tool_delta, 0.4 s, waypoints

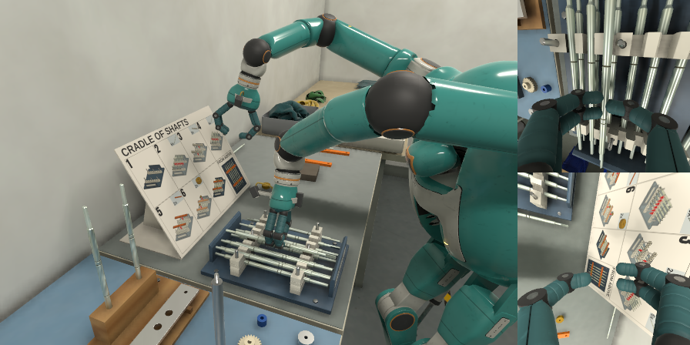R -71 330 920, -29 96 -4, -95 -28 13, 31, tips 0 -24 129, 12 23 131, -12 24 130. L 48 496 639, -11 95 -29, 37 31 88, 2, tips 0 11 129, 12 -9 130, -12 -8 130. Base. Camera 554, 0 43 90, 100 -1 0

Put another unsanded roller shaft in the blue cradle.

R500500500500500500501i500500500m500499500 L501505513500501500498t500484488i500514491m500514491 B500500500
